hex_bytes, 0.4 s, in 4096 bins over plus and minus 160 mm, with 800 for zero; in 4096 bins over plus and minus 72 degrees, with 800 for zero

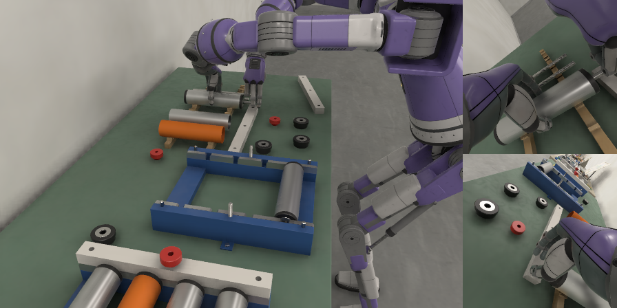R 87 499 1180, 0 100 0, -18 0 -98, 18, tips 15 30 124, 24 64 126, 7 63 125, -10 40 66. L -53 500 1212, 1 100 0, -22 0 -97, 42, tips 15 -17 124, 21 -73 125, 4 -73 125, -12 -74 121. Base. Camera 1345, 0 51 86, 100 -1 0

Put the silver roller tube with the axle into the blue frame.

7EF7537FA800800800CD7800800800800800800800800800800800800800800800800800800B8E800800800800800800800800800800800800800800800
